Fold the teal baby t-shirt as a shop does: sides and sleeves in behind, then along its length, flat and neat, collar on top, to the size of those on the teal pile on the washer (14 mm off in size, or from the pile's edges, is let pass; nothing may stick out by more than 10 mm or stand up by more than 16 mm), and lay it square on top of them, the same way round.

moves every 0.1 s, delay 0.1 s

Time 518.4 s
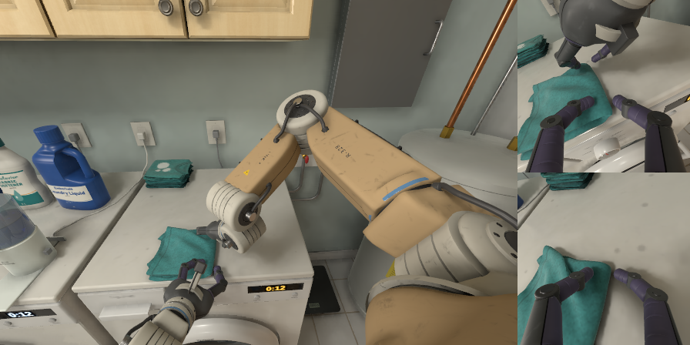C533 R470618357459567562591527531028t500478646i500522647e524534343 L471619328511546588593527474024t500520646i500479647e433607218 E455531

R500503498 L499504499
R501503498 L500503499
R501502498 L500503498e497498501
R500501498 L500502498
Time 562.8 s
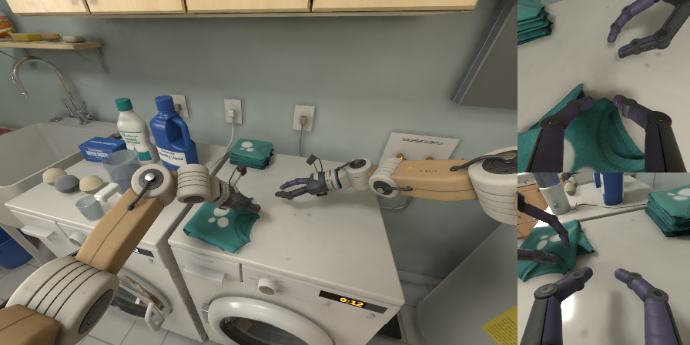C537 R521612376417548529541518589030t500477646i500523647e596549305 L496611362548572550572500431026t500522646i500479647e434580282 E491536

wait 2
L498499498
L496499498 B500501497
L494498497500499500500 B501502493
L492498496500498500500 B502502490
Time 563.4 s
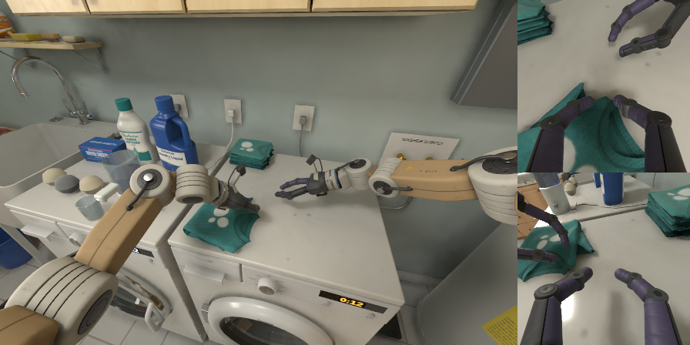C537 R521612376417548529541518589030t500477646i500523647e596549305 L496612362548572550572500431026t500522646i500479647e434580282 E491536

L490498496500497500500 B502503487
L489499496500497500500 B502504485
L487498495501496500500 B502505482
L486498494500496500500 B503505480
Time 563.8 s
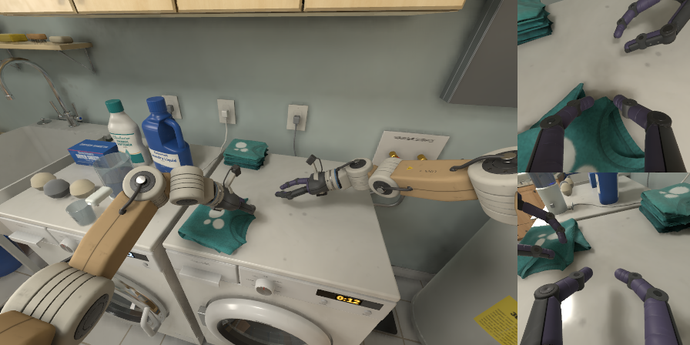C537 R521612376417548529541518589030t500477646i500523647e596549305 L491612361546572552575500434026t500522646i500479647e431583281 E491536

L485498494500496500500 B503505478
L484499494500495500500 B504505477
L484499493500495500500 B504506477
L484499493500496500500 B503506477
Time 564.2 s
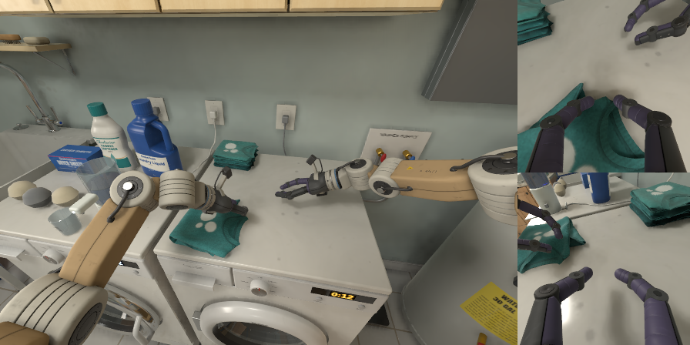C537 R521612376417548529541518589030t500477646i500523647e596549306 L486611360543572555579500439026t500522646i500479647e429586279 E491536

L483499493500496500500 B503506477
L485498492500496500500 B503505478
L487499493500496500500 B503505479
L488498494500496500500 B503504481
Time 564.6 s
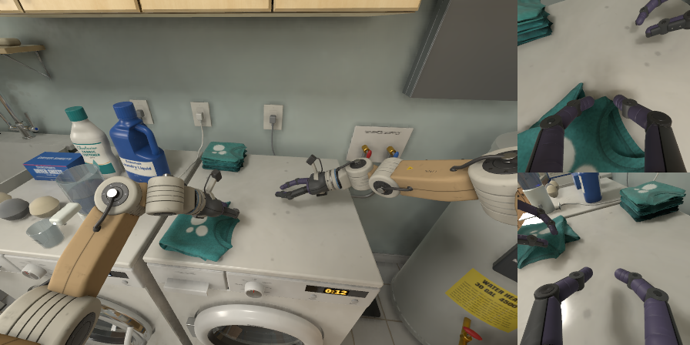C537 R521612376417548529541517589030t500477646i500523647e596549305 L479611357539572558583500444026t500522646i500479647e426590277 E491536

L489498494500497500500e493501499 B503504484
L490498495500497500500 B502504487
L493499496 B501503490
L495499496 B501502493
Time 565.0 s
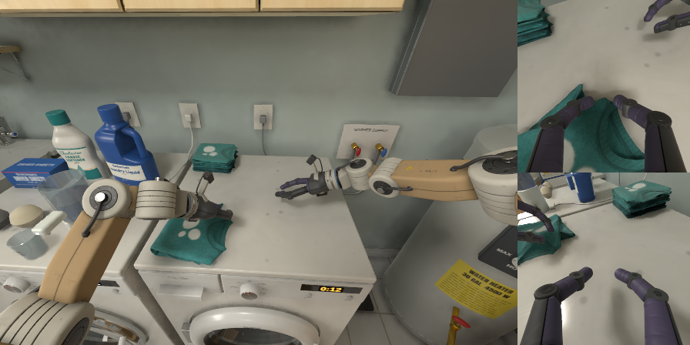C537 R521611376417548529541518589030t500477646i500523647e596549305 L475611355536572560586500448026t500522646i500479647e424591275 E491536

L498498497 B501501496
L499498498499499500500
hold
L499498498500500500500
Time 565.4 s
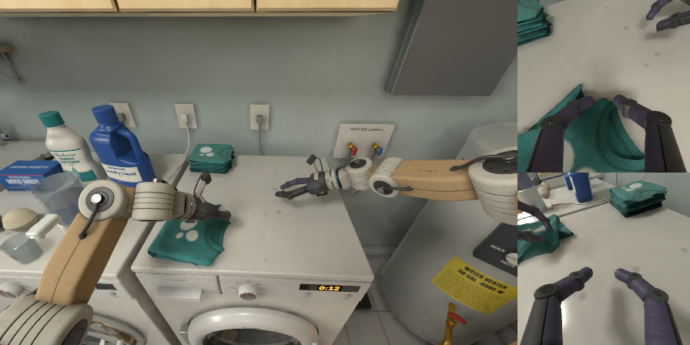C537 R521611376417548529541518589030t500477646i500523647e596549305 L474611355536572560586500449026t500522646i500479647e424591275 E491536

hold
hold
R493498498500499500500t500501500i500499500 L499498499500505500500
R487499497500498500500 L499499500500510500500
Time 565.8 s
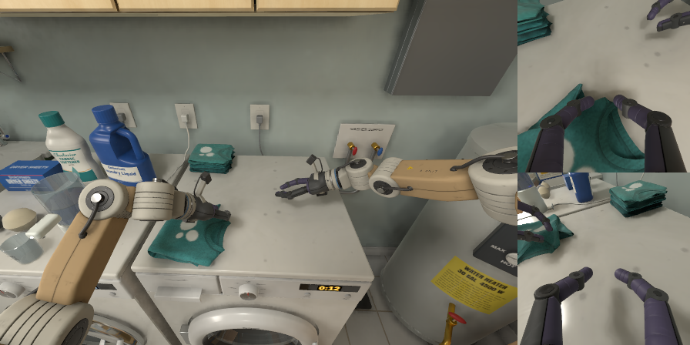C537 R521611376417548529541518589030t500477646i500523647e596549306 L474611355536572559586500449026t500522646i500479647e424591275 E491536

R484499497500498500500 L498499500500513500500
R484499497500498500500 L498499500500513500500
R485499497500498500500 L498498500500513500500
R485499497500498500500 L499499499500513500500
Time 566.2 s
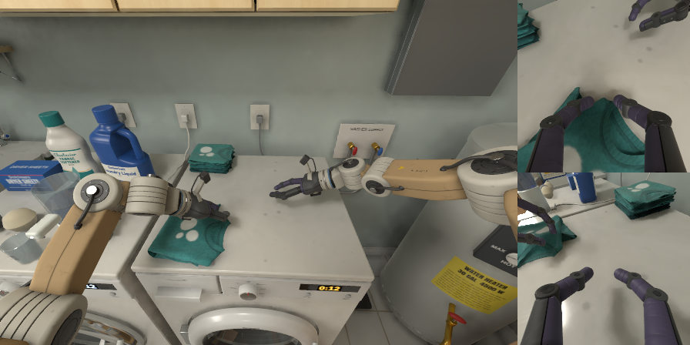C537 R515612376416548526539518591028t500478646i500522647e591551307 L474612355546572552575500434026t500522646i500479647e421587278 E491536

R485499497501498500500 L499498500500513500500e491483509
R485499497501498500500t500499500i500501500 L499498500500513500500
R485499497500498500500 L498498500500513500500e490478511
R485499497500498500500 L499499499500513500500e490476511
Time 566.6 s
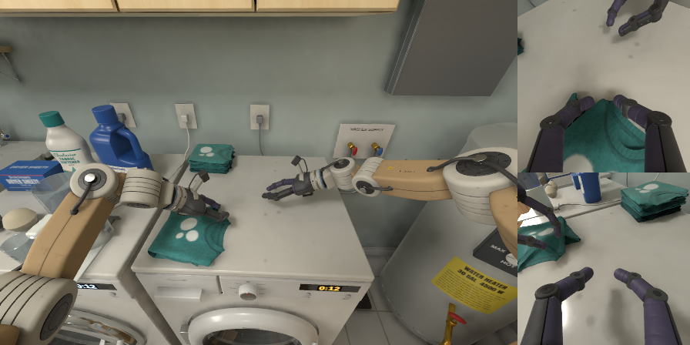C537 R510612375416548524536517592028t500477646i500522647e588551308 L474612356553572544563500423026t500522646i500479647e419582280 E491536

R485499497500498500500 L498499500500512500500
R485498497501498500500 L499499500499512500500e499472512
R486499497501498500500 L500499500499513500500
R487499497500498500500 L499498500500512501500
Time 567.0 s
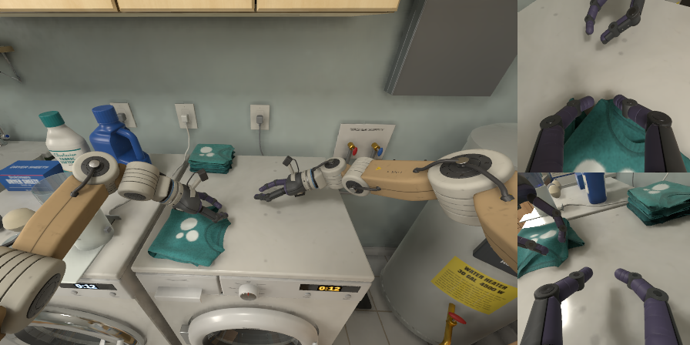C537 R503612375415548521533517593030t500477646i500523647e582553309 L474612356561573531546500411026t500522646i500479647e416570286 E491536

R491499497 L500498498500508500500
R496498498 L499498497500503500500
hold
hold
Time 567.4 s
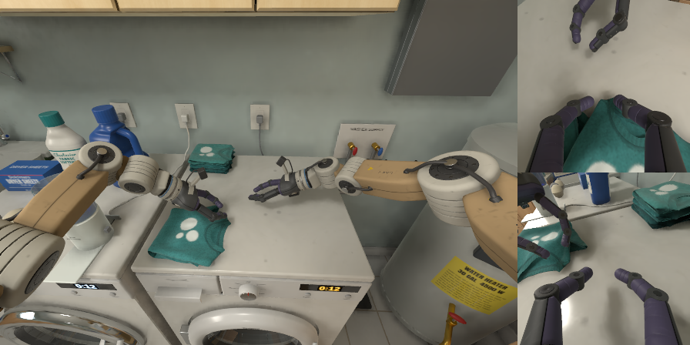C537 R500613375415548520531518593030t500477646i500523647e580554309 L474612356563573525537500407026t500522646i500479647e418565287 E491536

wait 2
L501499497
hold
L501498497
hold
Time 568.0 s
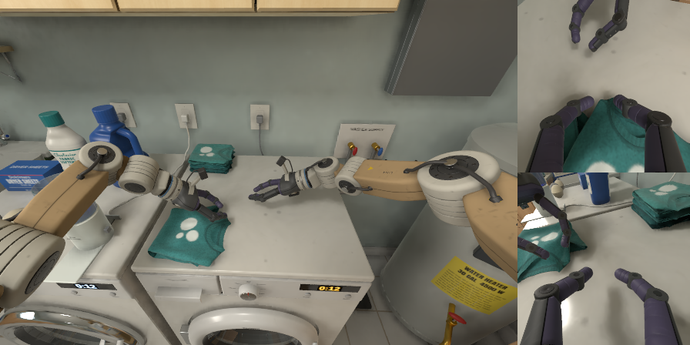C537 R500613375415548520531518593030t500477646i500523647e580554309 L474612356563573526537500407026t500522646i500479647e418565287 E491536

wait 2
L498505498500499500500
L497512500499499500500
L497515500
L498512500
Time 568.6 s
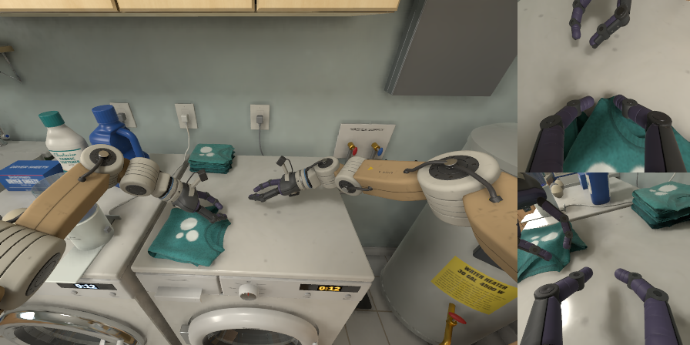C537 R500613375415548520531518593030t500477646i500523647e580554309 L474615357563573525538499408026t500522646i500479647e419565287 E491536

L498510498
L499507497
L500505497
L501503497
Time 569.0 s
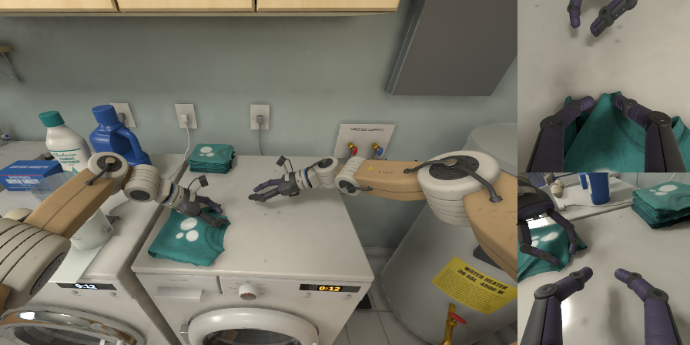C537 R500613375415548520531518593030t500477646i500523647e580554309 L473620358563573525538499408026t500522646i500479647e420565287 E491536

L501501497
L500500496
Lt500501500
Li500499500
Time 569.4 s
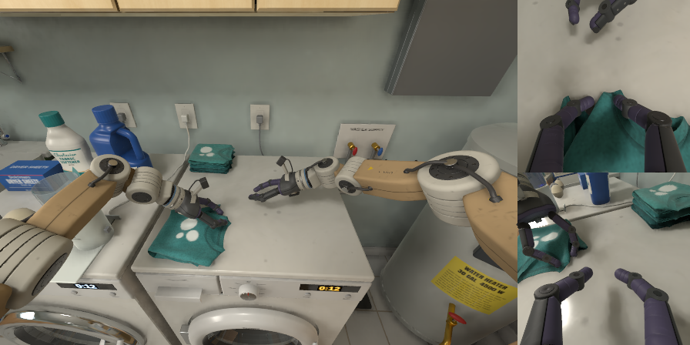C537 R500613375415548520531518593030t500477646i500523647e580554309 L473621358563573525538499408026t500521646i500479647e420566288 E491536

hold
Lt500501500
Lt500499500i500501500
L500499496500499500500t500494498i500508497
L500500495t500488496i500517494
Lt500484494i500523491
L500499496t500491497i500514495
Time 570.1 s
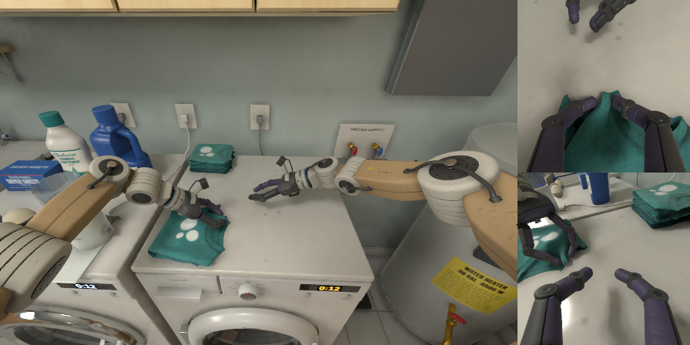C537 R500613375415548520531518593030t500477646i500523647e580554309 L473622357563573526539499408006t500513643i500490643e419567287 E491536

Lt500496499i500506499
Li500504499
L500498496t500496500i500504500
Lt500495499i500506498
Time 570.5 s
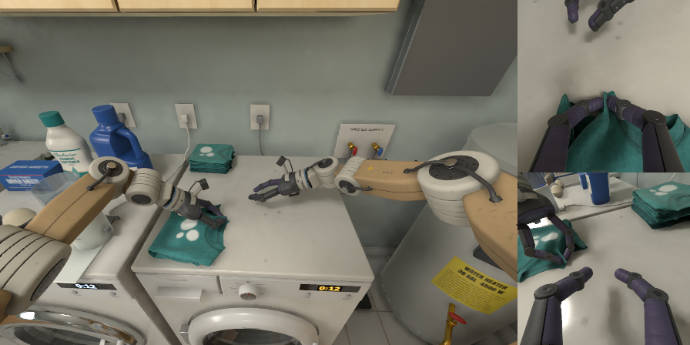C537 R500613375415548520531518593030t500477646i500523647e580554309 L473622357563573526539499408001t500511643i500493643e419568287 E491536

Lt500494499
Lt500489496i500514494
L501498496t500488495i500516493
L501498495t500487494i500518491
Lt500485493i500520490
L500498496i500521489
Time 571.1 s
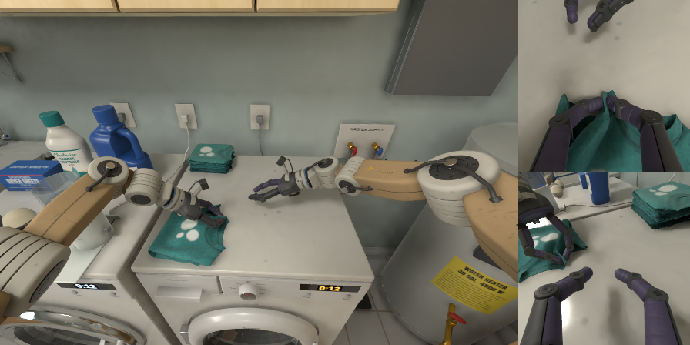C537 R500613375415548520531518593030t500477646i500523647e580554309 L474621356563573526539499408000t500510644i500493644e419569286 E491536

Lt500484492
hold
L500497497
hold
hold
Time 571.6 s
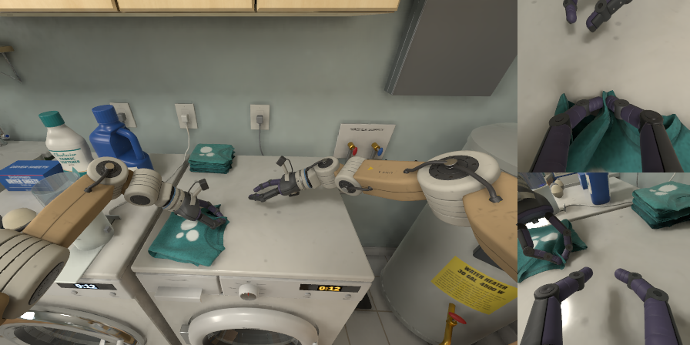C537 R500613375415548520531518593030t500477646i500523647e580554309 L473621356563573526539499408000t500510645i500493644e418569286 E491536

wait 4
R496499497t500501500i500499500 L500495497
R492500496 L500492496
R489501496 L499490496500500499500
R488501496 L499490496
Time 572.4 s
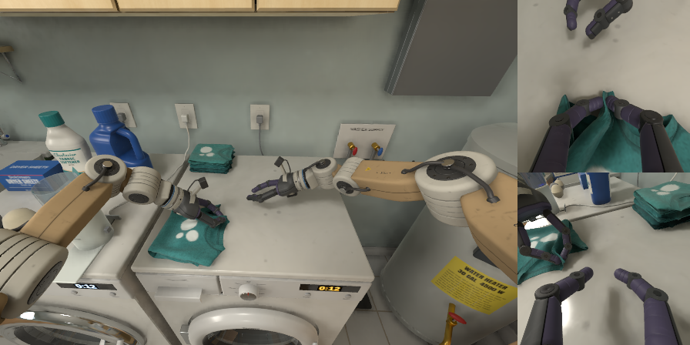C537 R497613374415548520531518593028t500478646i500522647e578554309 L473619356563573526539499408000t500510645i500493644e418569286 E491536

R489501496 L499490496
R490500496 L498491496501501500500
R489500496 L498491496501500499500
R489501496 L498491496501499498500
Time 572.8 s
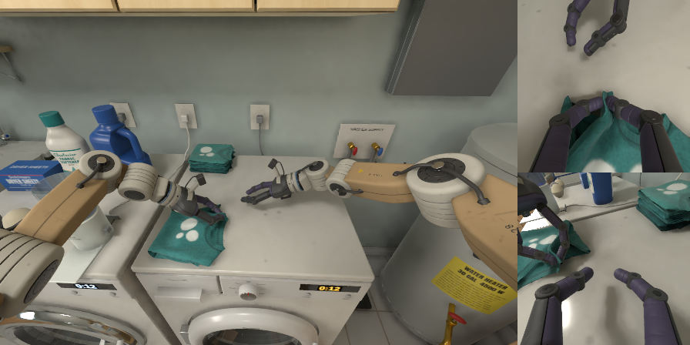C537 R493614373414548520531518593028t500478646i500522647e575555310 L473615356564572526539499408000t500510645i500493644e416569286 E491536

R489501496 L497491495501499498500
R490501495t500499500i500501500 L497491495
R490501495 L497491495501499498500e492500498
R490501496 L498492495501499498500e491500498
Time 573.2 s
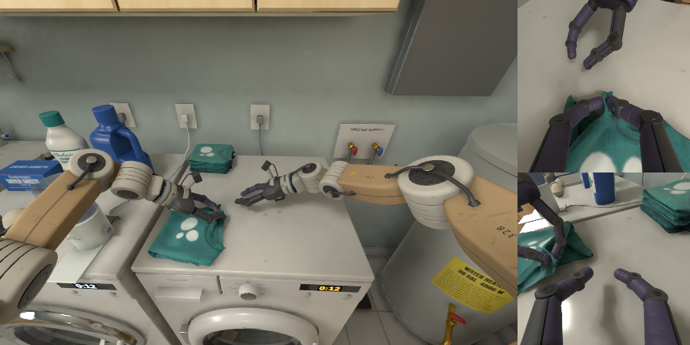C537 R489615372415548520531518593029t500477646i500522647e573556310 L472613355565571528540500408000t500510645i500493644e414570285 E491536

R489500496501500500500 L497492495501499498500e492500498
R490500496 L497492495501499498500e492499498
R490500496 L497492495501499498500
R490501496 L497492495
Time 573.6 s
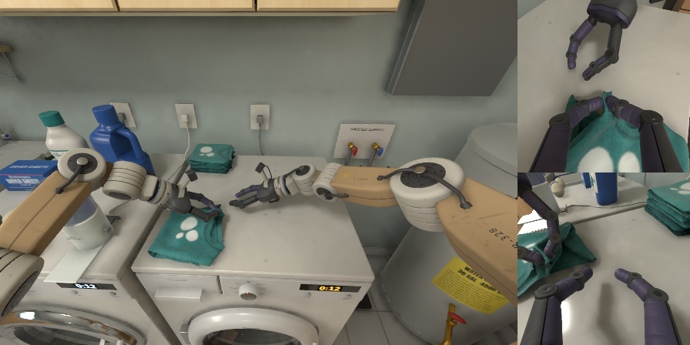C537 R484616372415548520531517593030t500477646i500523647e570557310 L471610354566569530541500409000t500510645i500493644e410571283 E491536

L498494495
R499499498
hold
hold
hold
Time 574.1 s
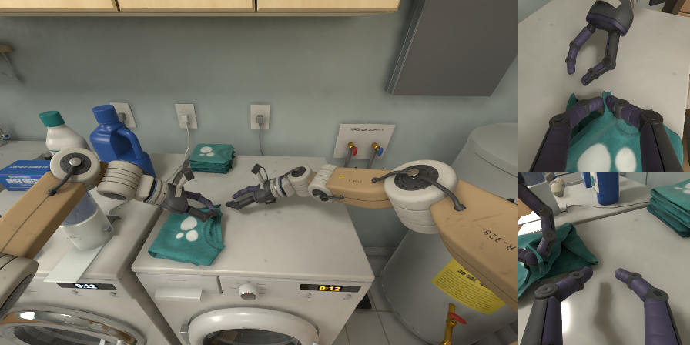C537 R482617371414548520531517593030t500477646i500523647e568558309 L470608353567568530542500409000t500510645i500493644e408572282 E491536

hold
L501498499
R501498497
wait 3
R497499497501499500500t500501500i500499500
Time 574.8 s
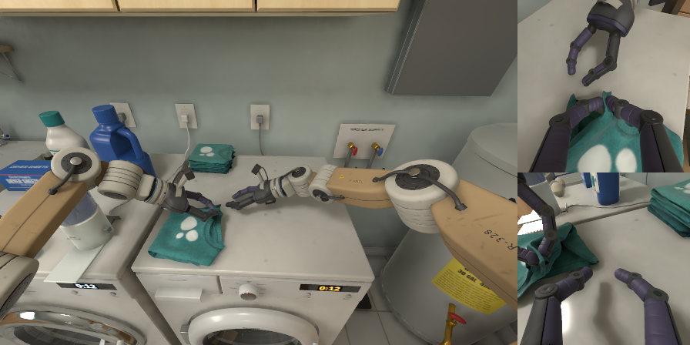C537 R482617371415548520531517593030t500477646i500523647e568558309 L470608353567568530542500409000t500510645i500493644e409572283 E491536

R494501496502498499500t500502499i500497499
R492503495503497499500t500502500i500498500
R492502495503496499500i500498499
R492502496503496500500
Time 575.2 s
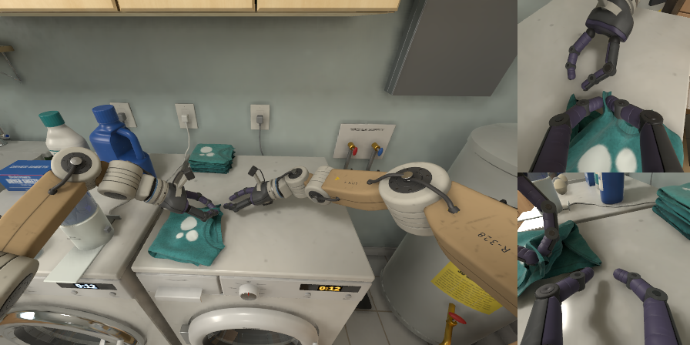C537 R480618370414548518528514595026t500478646i500521647e566559309 L470608353567568530542500409000t500510645i500493644e409572283 E491536

R492501496503497500500
R491501496503498500500i500501501
R490500497i500500501
R490501497501499500500
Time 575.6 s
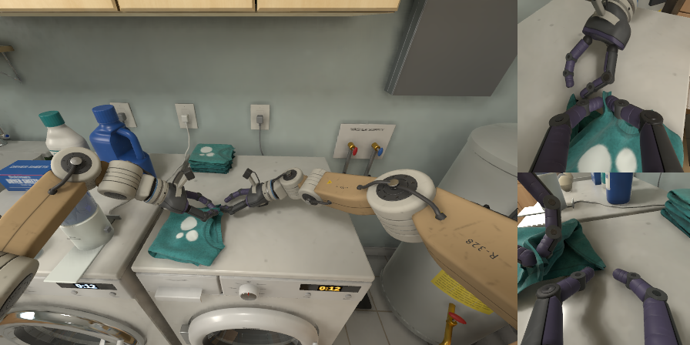C537 R475620370414548517524510597025t500479646i500521647e560562308 L470608353567568530542500409000t500510645i500493644e409572282 E491536

R490501497
R489501497
R489500497
R494500497
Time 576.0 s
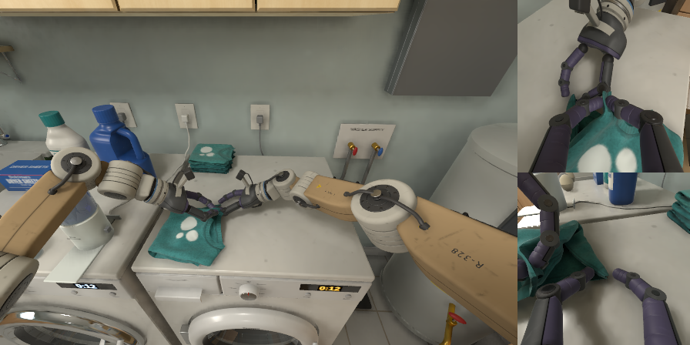C537 R470621370414548516523510597025t500479646i500520647e552566305 L470608353567568530542500409000t500510645i500493644e409572282 E491536

R499498497
hold
hold
hold
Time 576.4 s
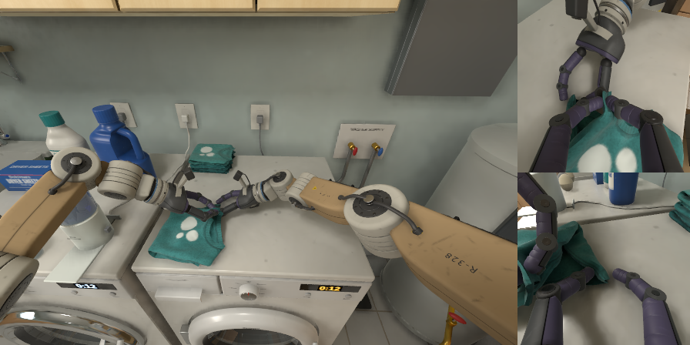C537 R469621370414548516524510597025t500479646i500520647e551567305 L470608353567568530542500409000t500510645i500493644e409572283 E491536

hold
R501497496t500503499i500496499 L499496497501497499500e494502497
R502497495t500507498i500490497 L498494495502495498500e489507493
R502497494t500503499i500496499 L497493494502495498500e489508492
Rt500507497i500489496 L497492494502495498500e490507493
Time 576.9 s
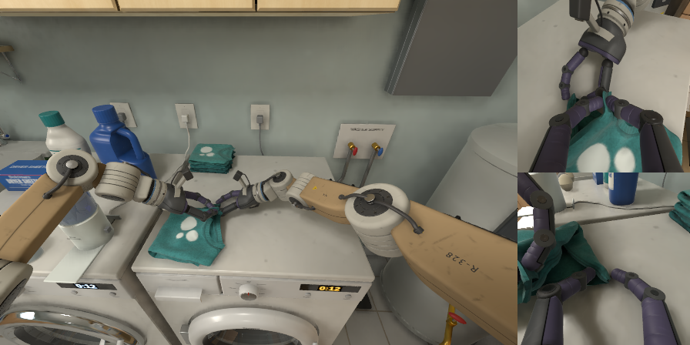C537 R470621369414548516524510597014t500483645i500514645e553566306 L469607352566567534546500411000t500510645i500493644e405574280 E491536

R502498496t500501500i500499500 L497492494501494498500e490506492
R502498495t500507498i500490496 L498492494501494497500e490506492
R501498495t500513495i500482492 L498493494501495497500
R501498496t500515493i500479489 L498493494502495498500
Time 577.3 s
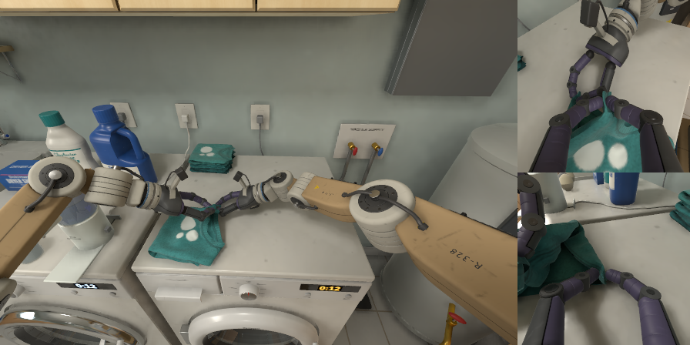C537 R470621369414548516524510597006t500487644i500509644e554565306 L468605351565564540552500415000t500510644i500493644e401576277 E491536

Rt500513494i500481491 L497492494502495498500
L497492494502495497500
R501497497t500514494 L497492494501494497500
R501497496i500481490 L497492495501494498500
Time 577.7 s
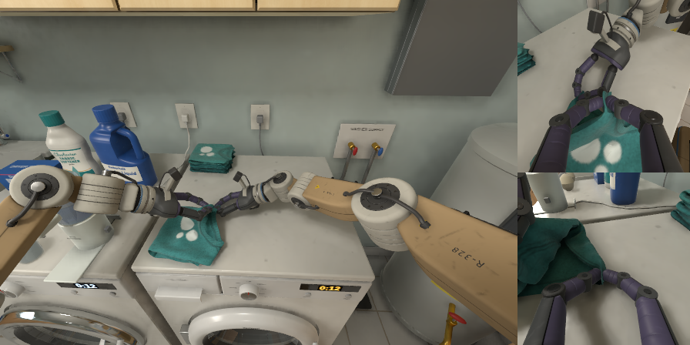C537 R470621368414548516524510597000t500489643i500505643e555564306 L466601349564560547559500419000t500510644i500493644e398581273 E491536

R502497497500501499500 L498493495502495498500
Rt500515493 L498493495502495498500
R501497498i500480489 L498495496
L500497498i500522488
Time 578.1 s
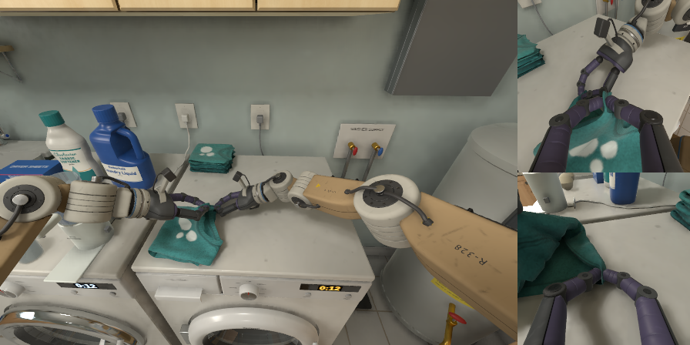C537 R470621368414549517525510596000t500490644i500506643e555563307 L465599347562557554565500424000t500510644i500493644e396583270 E491536

hold
hold
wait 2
R502498497
hold
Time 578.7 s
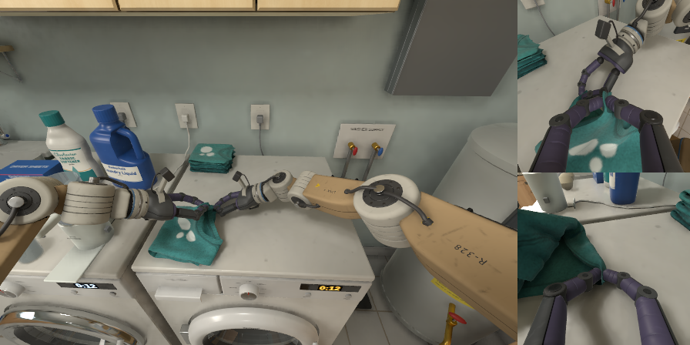C537 R469620368414549517524510596000t500490644i500506643e555563307 L465599347562557554565500424000t500510644i500493644e396583270 E491536

R502497497
hold
R502498498
hold
